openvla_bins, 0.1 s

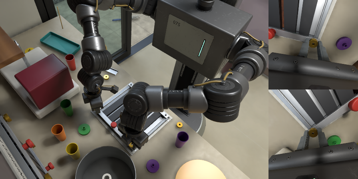R -163 80 966, -3 57 82, 31 78 -54, 25. L -9 215 876, -5 60 80, 72 57 -39, 24. Base. Camera 886, 3 -58 -82

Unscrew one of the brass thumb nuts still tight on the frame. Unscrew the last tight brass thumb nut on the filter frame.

128 128 128 127 148 157 94 128 128 128 127 149 159 80 128 128 128
